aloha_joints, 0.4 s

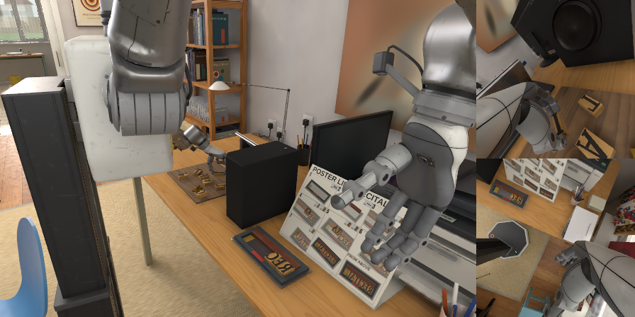R joints -4 145 -36 111 -40 63 163, 279 -501 527, -79 1 -61, 61 0 -79, 104, tips 9 -10 133, 25 112 135, 7 113 135, -11 113 131. L joints 2 68 -48 62 -18 26 74, 455 608 64, 5 -2 -100, -91 41 -6, 47, tips 14 -20 134, 26 -83 135, 7 -83 135, -11 -43 69. Torso joints 897. Base. Camera 30 -735 750, 34 85 -40, 93 -37 0
[0.042, 1.181, -0.836, 1.079, -0.309, 0.450, 1.292, 0.45, 0.014, -0.020, 0.134, 0.026, -0.083, 0.135, 0.007, -0.083, 0.135, -0.011, -0.043, 0.069, -0.070, 2.537, -0.633, 1.944, -0.689, 1.099, 2.849, 1.00, 0.009, -0.010, 0.133, 0.025, 0.112, 0.135, 0.007, 0.113, 0.135, -0.011, 0.113, 0.131, 0.897, 0.000, 0.000, 0.000]

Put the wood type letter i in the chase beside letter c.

[-0.180, 1.272, -0.713, 1.505, -0.319, 0.097, 1.403, 0.30, 0.015, -0.033, 0.132, 0.025, -0.075, 0.134, 0.007, -0.075, 0.133, -0.011, -0.043, 0.064, -0.069, 2.537, -0.633, 1.944, -0.689, 1.099, 2.849, 1.00, 0.009, -0.010, 0.133, 0.025, 0.112, 0.135, 0.007, 0.113, 0.135, -0.011, 0.113, 0.131, 0.897, 0.000, 0.000, 0.000]
